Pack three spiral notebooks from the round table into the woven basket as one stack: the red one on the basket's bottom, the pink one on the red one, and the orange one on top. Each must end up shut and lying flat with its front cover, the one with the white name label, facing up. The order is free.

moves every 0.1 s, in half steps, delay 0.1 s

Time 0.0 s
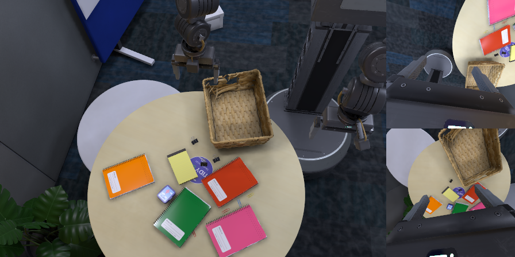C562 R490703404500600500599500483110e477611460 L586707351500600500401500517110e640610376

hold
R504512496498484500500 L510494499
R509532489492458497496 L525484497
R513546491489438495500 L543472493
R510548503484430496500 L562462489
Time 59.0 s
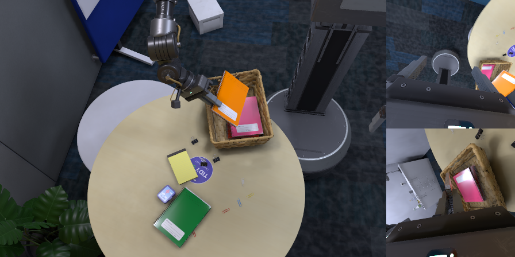C562 R510733397571568482434573518011e470655469 L618687345500600500401500517110e670589374

R600510502500448500500
R577510499500458500500
R542506499500476500500
hold
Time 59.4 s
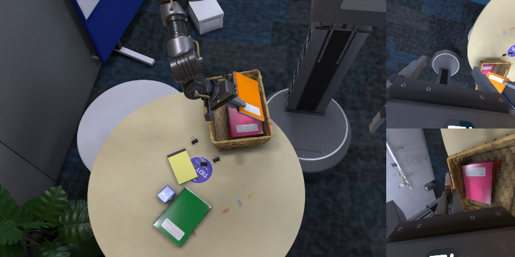C562 R529735397573568505432573495011e472662453 L618687345500600500401500517110e670589374

R502498502
hold
hold
R500526500
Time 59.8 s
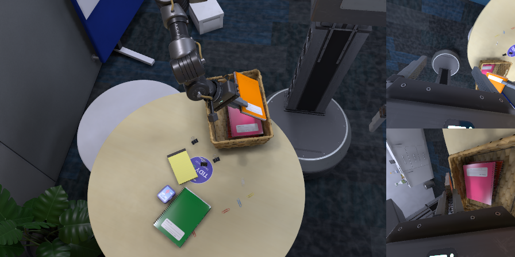C562 R529735397573568506432573494011e473663451 L618687345500600500401500517110e670589374

R500554500502498500500
R502572500
R500572500
R500568500
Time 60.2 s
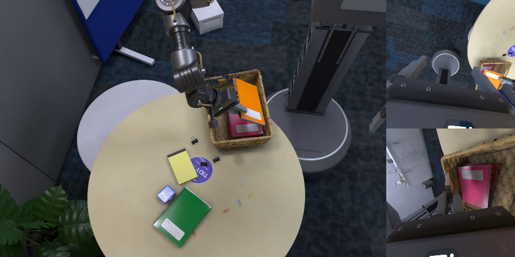C562 R530746397573568507432573493011e474667448 L618687345500600500401500517110e670589374

R500558502
R500542502
R502526500500500500525
R502510500500500502500
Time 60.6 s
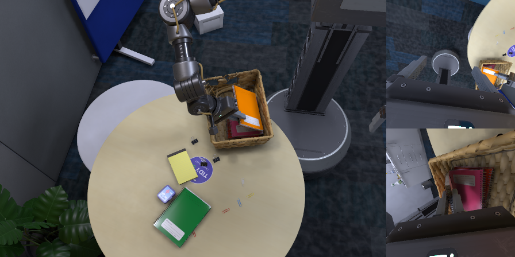C562 R529757397573568507432573493011e476673445 L618687345500600500401500517110e670589374

R504500500500502504540
R504496500499502506531
R504498500500500504540
R502500500500500504527
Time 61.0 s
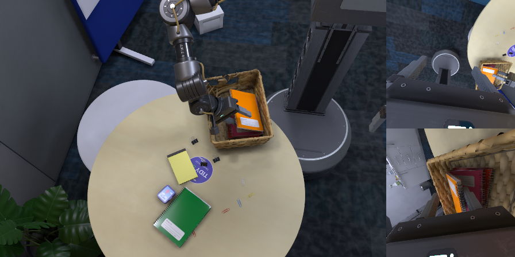C562 R530757398571570506430571494065e476673446 L618687345500600500401500517110e670589374

R504502500500500504537
R506504501499500506500
R508506501499500506500
R502512500499500506500
